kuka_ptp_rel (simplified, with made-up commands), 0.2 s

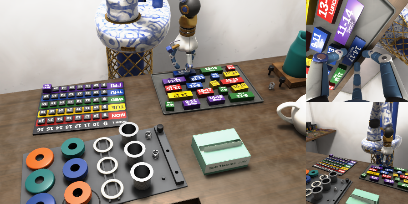R joints -42 31 8 127 -11 22 -137, 301 268 40, 1 0 -100, -97 -26 -1, 39, tips 0 -36 146, 20 11 147, -20 12 147. Torso joints 495. Base. Camera 1272 171 706, -75 -2 -66, -4 100 1

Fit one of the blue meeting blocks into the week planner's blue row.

PTP_REL {A1 -0.37, A2 1.49, A3 -0.43, A4 -0.17, A5 -0.49, A6 -1.34, A7 0.45}
GRIP(38.8)
